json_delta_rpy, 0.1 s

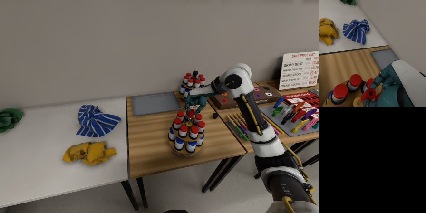R 466 -292 248, -12 17 -98, 80 59 0, 8, tips 15 31 124, 15 64 125, 7 44 67, -10 41 59, -21 40 54. Base. Head -16 38. Camera 103 -29 644, 72 -22 -66, -28 -96 1

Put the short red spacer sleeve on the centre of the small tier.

{"arm": {"position": {"x": 0.0, "y": 0.5, "z": -3.1}, "grip": 0.00}}
